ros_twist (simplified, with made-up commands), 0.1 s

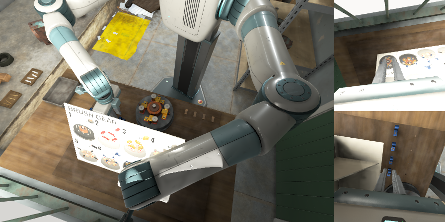R 615 -10 75, 0 0 -100, -95 -32 0, 20. L 750 300 165, 0 0 -100, 32 -95 0, 20. Base. Camera 729 333 746, -37 -23 -90, -58 81 3

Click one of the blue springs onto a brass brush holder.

right_twist: {linear: {x: 0.001, y: 0.001, z: -0.014}, angular: {x: 0.00, y: 0.03, z: 0.00}}
right_gripper: {position: 0.024}
left_twist: {linear: {x: 0.000, y: 0.000, z: 0.000}, angular: {x: 0.00, y: 0.00, z: 0.00}}
left_gripper: {position: 0.020}
cmd_vel: {linear: {x: 0.000, y: 0.000}, angular: {z: 0.00}}
